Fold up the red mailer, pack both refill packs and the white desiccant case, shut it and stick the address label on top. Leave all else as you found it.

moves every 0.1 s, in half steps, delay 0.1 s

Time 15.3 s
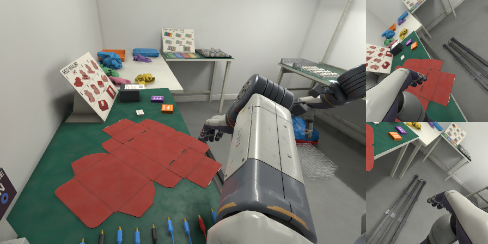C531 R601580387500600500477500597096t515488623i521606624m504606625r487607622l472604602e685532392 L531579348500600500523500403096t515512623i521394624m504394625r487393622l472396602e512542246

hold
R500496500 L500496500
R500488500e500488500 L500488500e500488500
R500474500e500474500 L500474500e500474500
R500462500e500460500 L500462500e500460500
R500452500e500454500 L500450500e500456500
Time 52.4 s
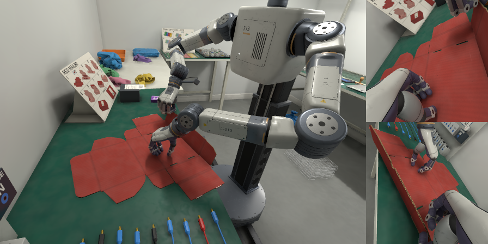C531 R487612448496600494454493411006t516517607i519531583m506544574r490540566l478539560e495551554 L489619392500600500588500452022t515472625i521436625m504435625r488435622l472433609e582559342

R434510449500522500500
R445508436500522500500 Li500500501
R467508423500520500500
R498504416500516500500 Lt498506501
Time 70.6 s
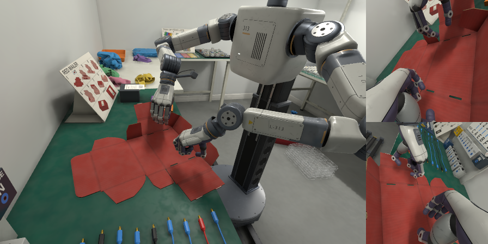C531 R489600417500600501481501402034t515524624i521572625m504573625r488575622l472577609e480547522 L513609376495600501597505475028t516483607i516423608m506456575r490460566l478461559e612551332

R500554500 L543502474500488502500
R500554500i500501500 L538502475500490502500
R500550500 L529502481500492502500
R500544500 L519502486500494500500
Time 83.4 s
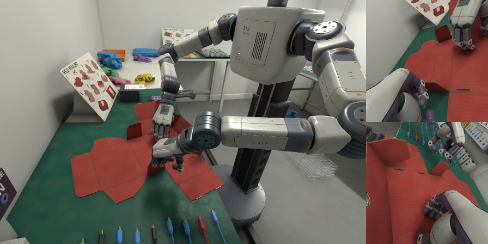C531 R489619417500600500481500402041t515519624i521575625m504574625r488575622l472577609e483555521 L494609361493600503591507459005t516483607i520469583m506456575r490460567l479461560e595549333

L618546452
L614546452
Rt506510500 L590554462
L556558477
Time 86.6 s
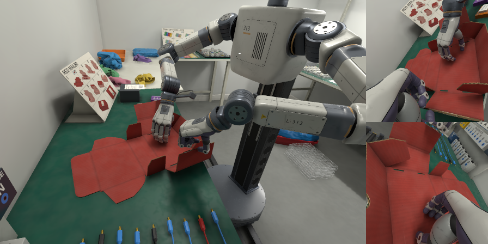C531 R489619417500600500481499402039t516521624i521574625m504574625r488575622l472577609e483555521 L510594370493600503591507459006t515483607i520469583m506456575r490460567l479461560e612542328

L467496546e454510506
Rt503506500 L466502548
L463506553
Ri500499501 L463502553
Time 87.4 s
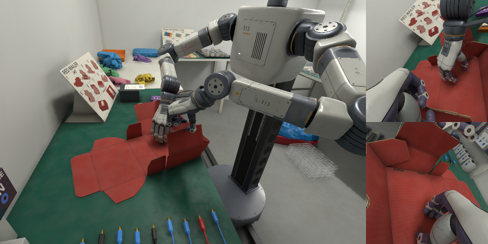C531 R489619417500600500481500402039t516520624i521574626m504574625r488575622l472577609e483555521 L501586385493600503591507459006t516483607i520469583m506456575r490460567l479461560e596545331

L533496435
L513502466
Rt502505500
Rt502505500i501501500
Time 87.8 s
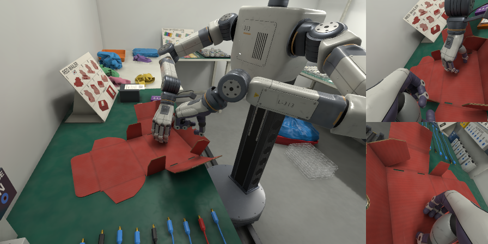C531 R489619416500600500480500402039t515520625i521573626m504574625r488575622l472577609e483556521 L507584375493600503591507459006t516483607i520469583m506456575r490460567l479461560e605541328

hold
Rt502504500
Rt501504500
Rt501503500i501501500 Lt501502503i500497512m500500503
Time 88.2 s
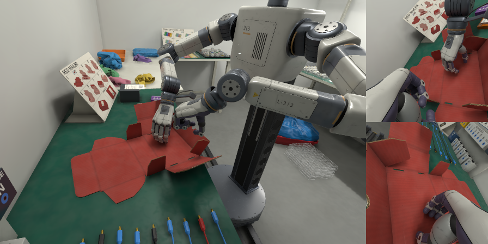C531 R489619417500600500480500402039t516520624i521574625m504574625r488575622l472577609e483556521 L507584375493600503591507459006t516483607i520469583m506456575r490460567l479461560e605541328

Lt502509512i501480535m499498520r500504511l500501504
Lt502519516i501451541m498478541r498489540l500500525
Lt499525511i501436524m498445543r497456553l497477545
Li500449504m499448526r497438539l491442538
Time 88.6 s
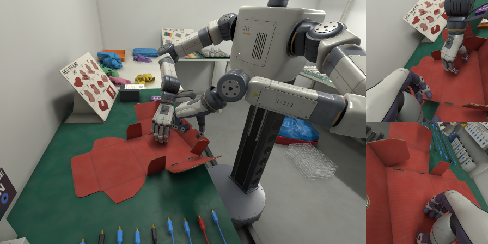C531 R489619417500600500480500402039t516520624i521574625m504574625r488575622l472577609e483556521 L507584376493600503591507459061t518503623i521421628m504432618r488448609l479459590e605541328

Rt500502500 Lt498508500m500463507r500452513l491439514
Ri500501500 Lt499503499i500491498m500484500r501475500l496462496
Lr500488498l501486494
Ll501495497
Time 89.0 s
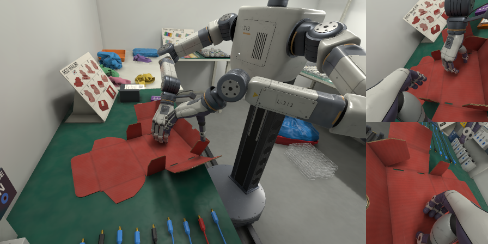C531 R489619417500600500480500402039t516520624i521574625m504574625r488575622l472577609e483556521 L507584376493600503591507459096t515511623i521394624m504394625r488396623l472398604e605541328

hold
Rm501500501
L493504497502502500500t500485502i500507501m500508500r500508500l500508504
Rt500502501i500501501 L489508494503506495500t500482502i500512501m500512500r500512500l500511505
Rt499501501 L479510490505512493500t500484501i500513500m500512500r500511500l500511504
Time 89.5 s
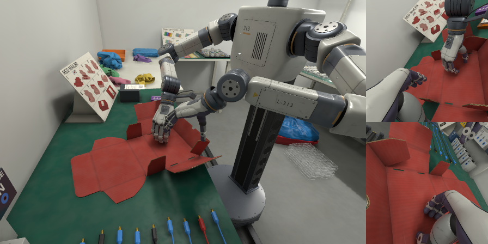C531 R489619417499600500480500402039t516520624i521574625m504574625r488575622l472577609e483556521 L507584376494600503591507458089t515504624i521400625m504399625r487399622l472403606e605541328

L471514488508518490500t500488500i500511500m500512500r500511500l500511502
L464516485510522488500t499488500i500512500m500512500r500511500l500514501
Rm500501500 L460516486511524485500t500487500i500513500m500512500r500511500l500512500
L458516485511524485500t500489500i500512500m500512500r500512500l500511500
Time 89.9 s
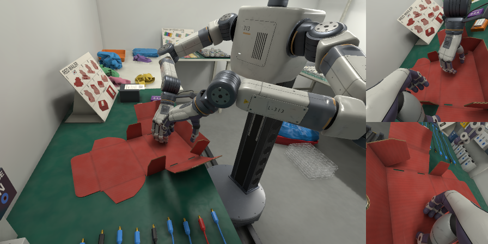C531 R489619416500600500480500402039t515520625i521574625m504574625r488575622l472577609e483556521 L502586374501600509585503448056t515486625i521416625m504415625r487414622l472420610e596542330

Ri501502500 L460516484512526487500t500491500i500512500m500512500r500512500l500511500
Rt500501500 L460516484512526487500t500491500i500512500m500512500r500512500l500510500
Rm500501500 L460516484511526485500t500490500i500512500m500512500r500513500l500505500
Ri501502501 L460516486511524485500t500495498i500503499m500502499r500508500l501500500
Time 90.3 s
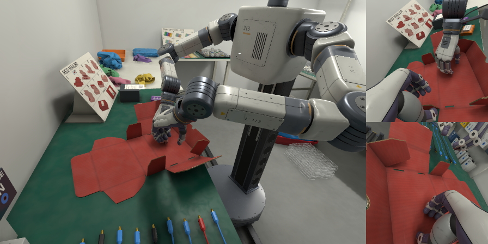C531 R489619416500600500480500402039t515520624i521574625m504574625r488575622l472577609e483556521 L496588372512598515575501434027t515474625i521432625m504431625r487429622l472434609e584544334

L460518486511524485500t500499500i500502500m500502500l500501500
Rt500501500 L460518486511524485500t501494498i500504499m500503499r500503500l500502500
L460520486509524486500t502478492i500514496m500508498
Ri501503500 L463522488510524488500t500501500i500500501m500501500
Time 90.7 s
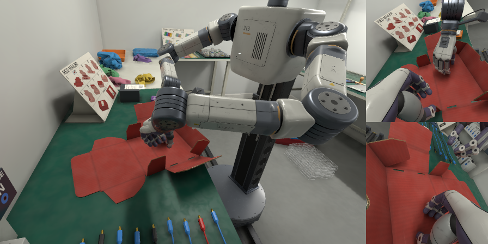C531 R489619416500600500480500402040t515520624i521574625m504575625r488575622l472577609e483556521 L490590370523596519565500424019t515469624i521437625m504435625r487436622l472435609e573545339

Rt500501501m500499500 L467530489508522488500t500500501i500500501m500500501
L476536491506516490500t499512504i500495502
Ri500503501 L484540493505510493500t500496500i500504499m500502500
L491540496503506495500t499504501i500498500m500501500
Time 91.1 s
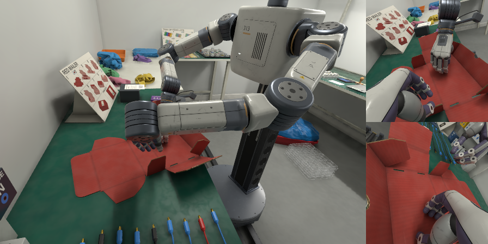C531 R489619416500600500480500402040t515520624i522575625m504575625r488575622l472577609e483556521 L485595368533592521553500415011t516465623i521440625m504437625r487438622l472436609e557544350

Rt500500501 L495540497
L498538500
L498538500
L498536498
